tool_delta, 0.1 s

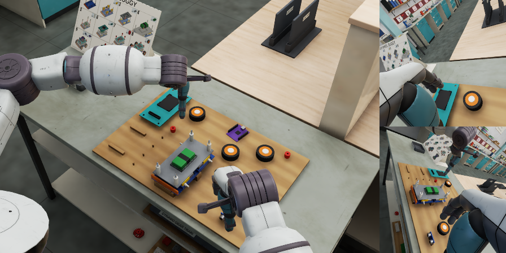R 86 914 593, 0 100 0, -12 0 99, 85, tips 21 6 153, 34 110 155, 9 111 155. L -36 982 1066, 2 100 3, 10 2 -100, 119, tips 21 12 152, 33 -127 154, 9 -128 155. Base. Camera 1905, 0 72 69, 100 0 0

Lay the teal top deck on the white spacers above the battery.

R500500501500500500499t500500500i500501500m500500500 L485467501501498470500t500500500i500500500m500500500 B500500500
